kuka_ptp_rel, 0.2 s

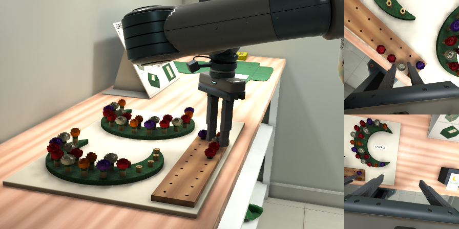R joints 110 56 -104 119 -79 87 -119, 516 -301 1102, 0 0 -100, 0 -100 0, 128. L joints 79 20 -100 127 -107 86 -21, 405 30 905, 0 0 -100, 78 -63 0, 40. Torso joints 772. Base. Camera 178 1230 1317, 27 -92 -28, -96 -29 4

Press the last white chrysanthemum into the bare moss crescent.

L: PTP_REL {A1 0.04, A2 -0.02, A3 -0.02, A4 -0.05, A5 0.10, A6 0.00, A7 -0.03}
